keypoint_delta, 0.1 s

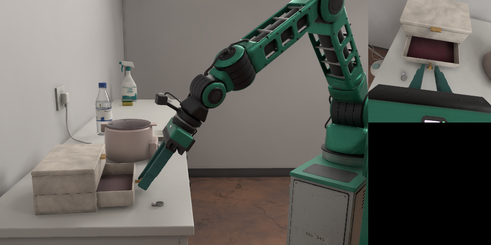R -98 321 761, -57 82 -7, -12 0 99, 32. Camera 349, 0 22 98, 100 0 0

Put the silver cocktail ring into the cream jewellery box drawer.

R504494501500499499500499499
